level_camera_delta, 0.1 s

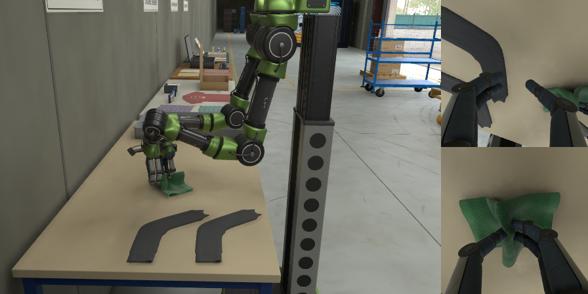R -219 677 1598, -1 100 0, -59 -1 81, 3, tips 0 -17 145, 12 3 146, -12 3 146. L -238 583 1341, 1 100 -3, -40 3 92, 36, tips 0 27 146, 12 -26 146, -12 -27 146. Base. Camera 1556, 1 32 95, 100 -2 0

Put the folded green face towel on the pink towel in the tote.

R497476502500505500497t500529485i500479488m500479488 L500500500500500500499t500500500i500500500m500500500 B500500500
